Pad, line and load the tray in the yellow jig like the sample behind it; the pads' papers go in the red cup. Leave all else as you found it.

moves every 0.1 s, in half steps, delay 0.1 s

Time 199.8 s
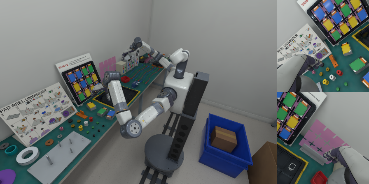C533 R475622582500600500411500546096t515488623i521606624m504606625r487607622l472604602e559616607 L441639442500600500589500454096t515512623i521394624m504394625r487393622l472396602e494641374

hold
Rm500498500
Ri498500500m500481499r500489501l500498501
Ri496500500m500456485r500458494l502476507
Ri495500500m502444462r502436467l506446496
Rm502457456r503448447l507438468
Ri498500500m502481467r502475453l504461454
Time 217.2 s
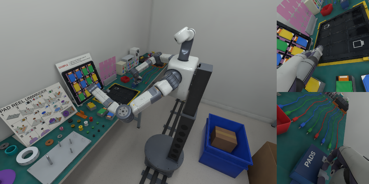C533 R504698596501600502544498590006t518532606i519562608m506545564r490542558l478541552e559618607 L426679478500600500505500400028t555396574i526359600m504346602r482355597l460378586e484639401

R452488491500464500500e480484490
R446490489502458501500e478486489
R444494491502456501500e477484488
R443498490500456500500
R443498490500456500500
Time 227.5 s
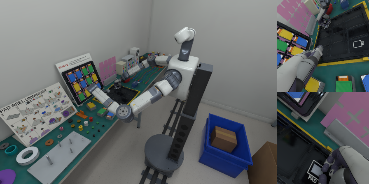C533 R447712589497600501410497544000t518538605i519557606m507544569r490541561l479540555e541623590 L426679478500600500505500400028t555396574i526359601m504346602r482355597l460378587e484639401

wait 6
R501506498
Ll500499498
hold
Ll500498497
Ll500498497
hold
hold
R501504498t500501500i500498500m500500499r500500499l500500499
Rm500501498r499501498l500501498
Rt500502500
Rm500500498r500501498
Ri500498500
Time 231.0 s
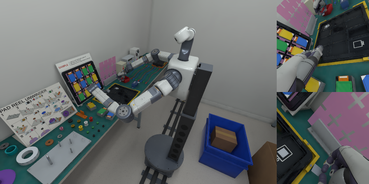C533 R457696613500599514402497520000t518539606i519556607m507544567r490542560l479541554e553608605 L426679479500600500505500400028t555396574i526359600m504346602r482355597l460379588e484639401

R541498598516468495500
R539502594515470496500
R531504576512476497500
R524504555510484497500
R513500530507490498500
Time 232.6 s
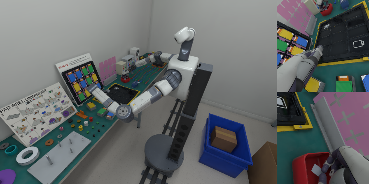C533 R466704635499597526400500497000t518539606i519556607m507544567r490542560l479541554e560616608 L426679479500600500505500400028t555396574i526359600m504346602r482355597l460379587e484639401

hold
Li500500499
Rt500506497i501495497m500500501
Rt501511494i502490494
Rt502514491i503487492m500500499r500500498l500500499 Li501496495
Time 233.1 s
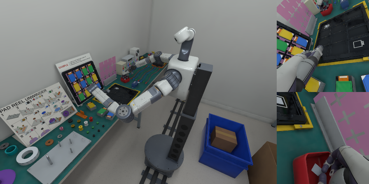C533 R466704635499597526400500497000t518539606i519556607m507544567r490542560l479541554e560617608 L426679479500600500505500400027t555396574i526361602m504346602r482355597l460378587e484639401

Rm500500497l500500498
Rt501512493i502489494r500501497
Rm500500497l500501498
Rm500501498r500501498
Rt502513492i502488493
Ll500498497
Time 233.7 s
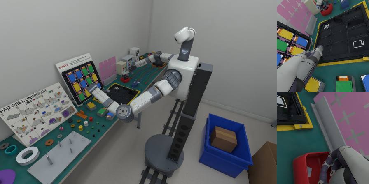C533 R466704635499597526400500497000t518542605i520552606m507545563r490543556l478542551e560617608 L426679479500600500505500400028t555396574i527359601m504346602r482355597l460378587e484639401

hold
R500486500t501510494i501492495m500500501r500500501l500500501
R501464498500502500500t500498499i500503499m500499505r500497503l500500503
R506456495500510500500t499488500i498514501m500497509r500497506l501498507
R517464490497522500500t499484502i496517502m499498508r500499505l501497507
R525480484494534501500t499486502m499500506r500500504l501498505
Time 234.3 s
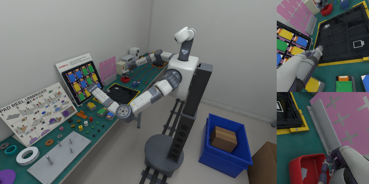C533 R467698634500597526400500501000t518537605i520560607m507543569r490540560l478540556e561612609 L426679479500600500505500400028t555396574i527359601m504346602r482355597l461378587e484639401

R529484482494540501500t500492501i499505500m500501504r500500502e522476514
R529488482494542501500t500497500i499501500r500500502l500500501e525494514
R528490483495542504500m500500501r500500502e523502512
R529496482495542504500i500499500r500500502e518502509
R527498480495542504500i500499500r500500502
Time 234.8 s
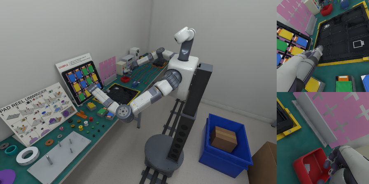C533 R474695630506598521405499532015t517526606i517569608m506543574r490540564l478539559e566607613 L426679479500600500505500400028t555396574i527359601m504346602r482355597l461378587e484639401

R529500482496542502500
R529502482496542502500
R529500482495542504500
R529500482495540504500
R530500483496540505500
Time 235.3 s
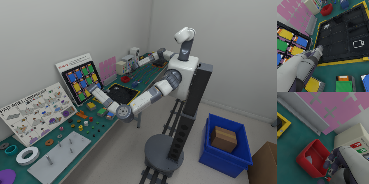C533 R481694625509599514424498565015t517526606i517568608m506543574r490540566l478539559e569609614 L426679478500600500505500400028t555396574i527359600m504346602r482355597l461378587e484639401

R532502481496542502500e498500499
R532500481496542502500
R527500480496540502500
R529502482499540504500
R530502480499542504500
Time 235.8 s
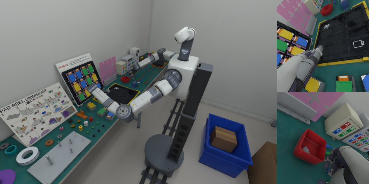C533 R488694621510599508447498585015t517526606i517568608m506543574r490540566l478539559e569609614 L426679478500600500505500400028t555396574i527359600m504346602r482355597l461378587e484639401

R532502481499542504500
R530500480499542504500e491504496
R532502481501540506500
R530502480501540506500
R530502480499540504500
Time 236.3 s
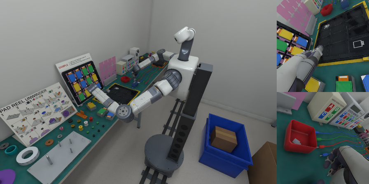C533 R496695616507600505482496598015t517526606i517568608m506543574r490540566l478539559e569612613 L426679479500600500505500400028t555396574i527359600m504346602r482355597l461378587e484639401

R530502480499542504500
R530500480499542504500
R532500481499542504500e495508496
R532502481499540504500e492500497
R532502481501540506500e492498497
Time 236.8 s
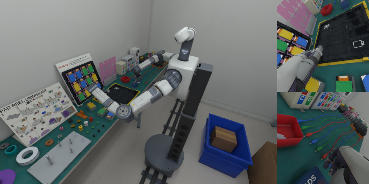C533 R503695611504600503513497599015t517526606i517568608m506543574r490540566l478539559e568614613 L426679479500600500505500400028t555396574i527359600m504346602r482355597l461378586e484639401

R529502482501538506500
R528500483500538503500
R522502487499532502500 Ll499499499
R516500489500524503500
R510502493499514502500 Ll500499498
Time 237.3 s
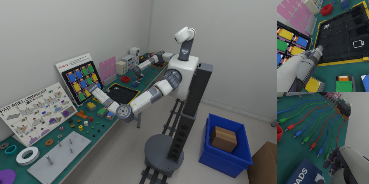C533 R509695607501600502542498591015t517526606i517568608m506543574r490540566l478539559e567615612 L426679478500600500505500400028t555396574i527359600m504346602r482355597l460378586e484639401

R505500496 Ll500498497
hold
Ll499498498
hold
R500504500
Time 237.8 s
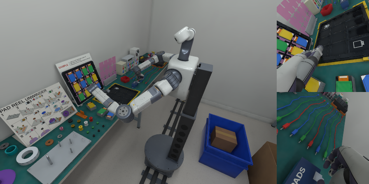C533 R510695607501600502546498589015t517526606i517568608m506543574r490540566l478539559e568616612 L426679479500600500505500400028t555396574i527359600m504346602r482355597l460377585e484639401

R498512499 Ll500499499
R500520497
R500522497
R498518499
R500516500
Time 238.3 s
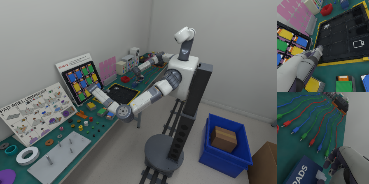C533 R510699606501600502546498589015t517526606i517568608m506543574r490540566l478539559e567618611 L426679479500600500505500400028t555396574i527359600m504346602r482355597l460376584e484639401

R500512500
R500508500
hold
hold
R500502500t500505500i500495500
hold
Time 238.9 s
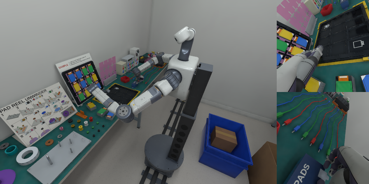C533 R510701606501600502545498589014t517526606i517568608m506543574r490540566l478539559e567619611 L426679478500600500505500400028t555396574i527359600m504346602r482355597l460376584e484639401

hold
Ri501495500
hold
Rt500502500i500495500
Rt501498500i500499500
Rt500501499i500498499m500500499r500500499l500500499 Li500500499
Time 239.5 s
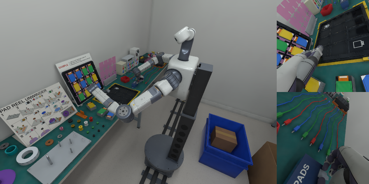C533 R510700607501600502546498589006t517531606i518561608m506543574r490540566l478539559e567619611 L426679479500600500505500400028t555396574i527359600m504346602r482355597l460376584e484639401

Rt501502498i501497498m500500497r500500497l501500497
Rt500503499i500496499
Rt500503499m500500497r500500497 Li500496495
Rm500500497r500500497l500500498
Ri501495498m500500497l500500498
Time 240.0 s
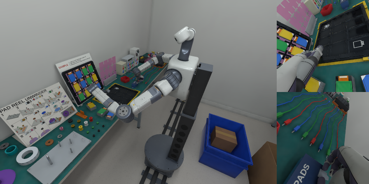C533 R510700606501600502545498589006t518531606i518561608m506543570r490540562l479539556e567619611 L426679478500600500505500400028t555396574i526360601m504346602r482355597l460376584e484639401

Rm500500497r500500497l500500498
Rm500500497r500500497l501501498
hold
Rm500501498r500501498l500501498
R500500500
hold
Rm500501499r499502499l500501499
R500498500
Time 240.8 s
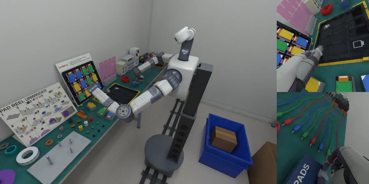C533 R510700606501600502545498589006t518531606i518561608m506544565r490541558l479540552e567619611 L426679479500600500505500400028t555396574i526359601m504346602r482355597l460376584e484639401

R500496500
hold
R500494500
R500494500
R499492502
R499492502
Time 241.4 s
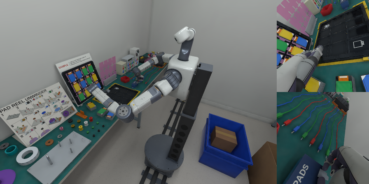C533 R510699606501600502545498589007t518531607i518561608m506545565r490543557l478541552e567618611 L426679478500600500505500400028t555396574i526359601m504346602r482355597l460376584e484639401

R498490499
R494488485500494500500e493488500
R484488468500486500500
R472488444500474500500
R463488430500466500500
